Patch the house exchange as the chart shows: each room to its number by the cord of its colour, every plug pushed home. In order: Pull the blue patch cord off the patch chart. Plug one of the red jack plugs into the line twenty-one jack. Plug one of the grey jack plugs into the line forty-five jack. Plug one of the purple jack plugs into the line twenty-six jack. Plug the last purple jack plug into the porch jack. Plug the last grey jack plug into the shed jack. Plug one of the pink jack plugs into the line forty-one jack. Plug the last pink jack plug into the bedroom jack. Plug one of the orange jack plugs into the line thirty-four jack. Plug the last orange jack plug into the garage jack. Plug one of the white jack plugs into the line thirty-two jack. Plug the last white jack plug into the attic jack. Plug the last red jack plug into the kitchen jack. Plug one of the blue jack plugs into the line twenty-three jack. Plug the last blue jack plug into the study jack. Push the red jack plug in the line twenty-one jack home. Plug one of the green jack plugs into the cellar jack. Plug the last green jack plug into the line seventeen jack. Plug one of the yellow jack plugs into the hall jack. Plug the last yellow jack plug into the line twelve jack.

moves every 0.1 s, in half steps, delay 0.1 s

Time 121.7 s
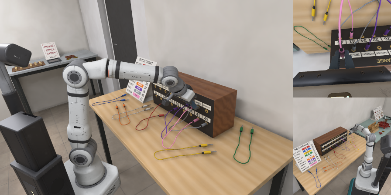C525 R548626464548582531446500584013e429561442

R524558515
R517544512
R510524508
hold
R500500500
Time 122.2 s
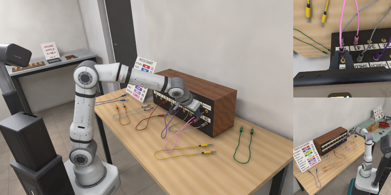C525 R553637467549582531446500584013e435563443

hold
hold
R507498503
R512496507500502502500
R517498510
R519498510
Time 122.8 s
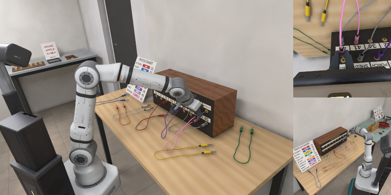C525 R555637468548582531447499585013e437563444

R521500511
R524500515
R526500514
R526500516
R526500514500500498500
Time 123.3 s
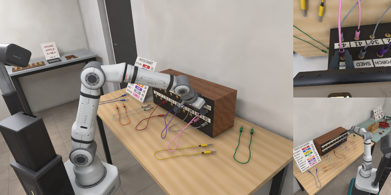C525 R560637471547583531446499584013e442565445

R531500517
hold
hold
R507498503
R500498498
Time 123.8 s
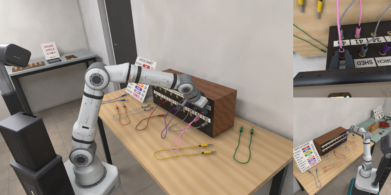C525 R562637472547583530446500584013e444566445

hold
hold
hold
R500498498
R500498498500500498511
hold
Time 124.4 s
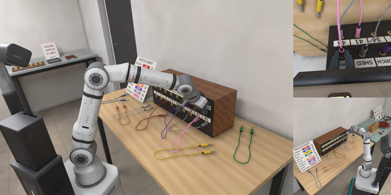C525 R562637472548582531446500584013e444566445

hold
hold
R493492496
R481478490
R464462480
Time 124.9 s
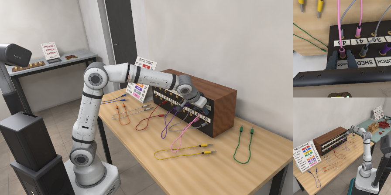C525 R561636472549582531446500584024e441565445

R452450470
R435450478500496500500
R420462501500490500500
R415484533500484502500
R417504559500478502500
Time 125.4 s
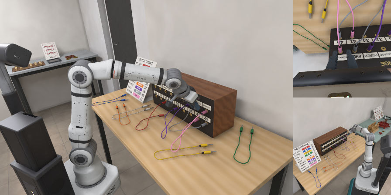C525 R548626467548582532444501583024e428561443

R424518578500472500500
R425520582500472500500
R425520582500472500500
R423520582500472502500
R423520584500472502500
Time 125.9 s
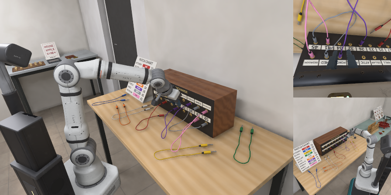C525 R525630488539582543425501566024e413559443

R425520584500472500500
R425520582500472500500
R425520582502472500500
R425520582502472501500
R425520582500472502500
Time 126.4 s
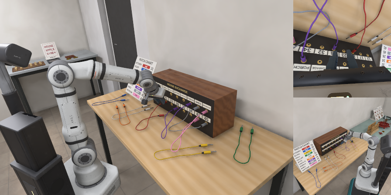C525 R505635509527582551411501546024e407559442

R425520584500472502500
R425520584500472500500
R425520584502470500500
R425520582502470500500
R425520582500472502500
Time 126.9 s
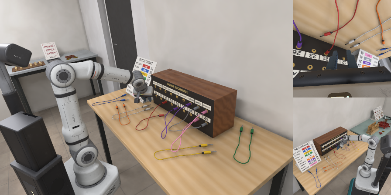C525 R485640530514582556403501522024e409559443

R425520584500472502500
R425518584500472502500
R425520584502472500500
R425520584502472500500
R426520586500472502500
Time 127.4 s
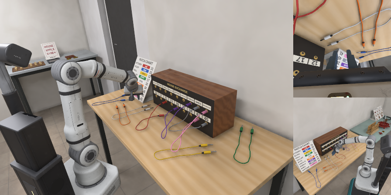C525 R467645549501582557400501500024e413559448

R426518586500472502500
R425520584500472500500
R432530578502476500500
R445546571502480501500
R463556552502486501500
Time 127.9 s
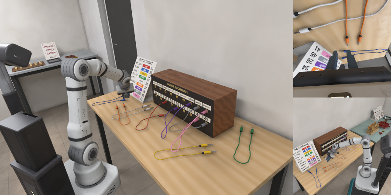C525 R446652571486582555403501475024e418562465

R481550531
R493534512
R499516504
hold
hold
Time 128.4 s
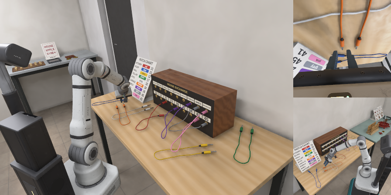C525 R442662577484582555405501470024e420564472

hold
R497512505
R495524512499502502500
R494540516499504502500
R495544514498506500500
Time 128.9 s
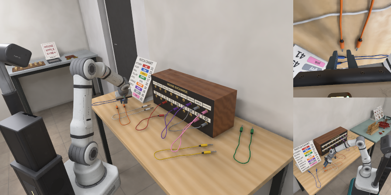C525 R441665579483582555404500471024e421565474

R496540507
R499528504
R500516500
R500506500
hold
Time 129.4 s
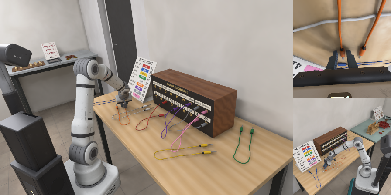C525 R440673580485582555404500473024e422567479

R500500500
R500500500502500500476
hold
R500500500500500500500
hold
hold
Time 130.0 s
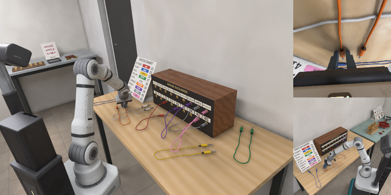C525 R440673580485582555404500473014e422567479

hold
hold
hold
R500476498
R503452495
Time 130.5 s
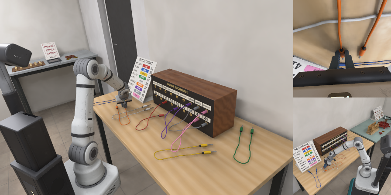C525 R440673580485582555404500473013e422567478

R515428484500506500500
R530422472500512500500
R552432453500522500500
R569450434500528500500
R579464426498532500500
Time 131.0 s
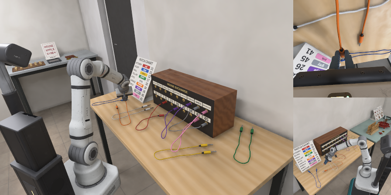C525 R448656573491582557401500484013e418562464

R580470423498532499500
R582472423500534498500
R584472420500534500500
R584472420498534500500
R582474423498534500500
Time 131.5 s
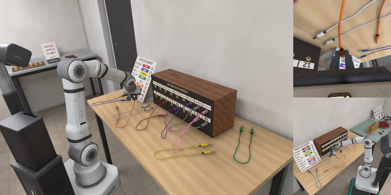C525 R468648555506582558401500510013e415560453

R582472423500534498500
R584472420500534498500
R584472420498534499500
R584472422498534500500
R584472422498534500500
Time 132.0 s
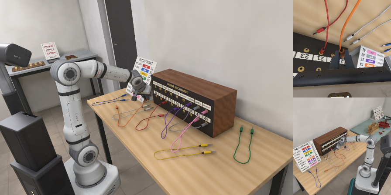C525 R492640533524582552409500542013e411559445

R584472422500534498500
R584472422500534498500
R584470422500536498500
R584472422498536500500
R584472422498534500500
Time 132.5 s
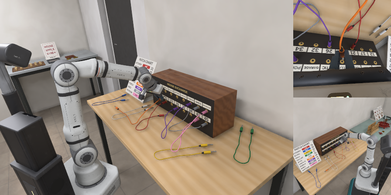C525 R513632513538582543426500567013e412559445

R584476422500534500500
R581488427500532498500
R560526449498524499500
R537564475
R519588491500506500500
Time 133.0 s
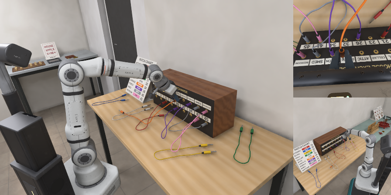C525 R531630497547582532444500583013e418559446

R510590498
R509584494
R513574487
R519552477
R518530473
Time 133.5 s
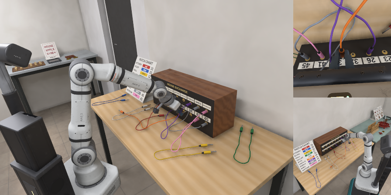C525 R535652495548582531446500584013e428561449

R513512478
hold
hold
hold
R505496505
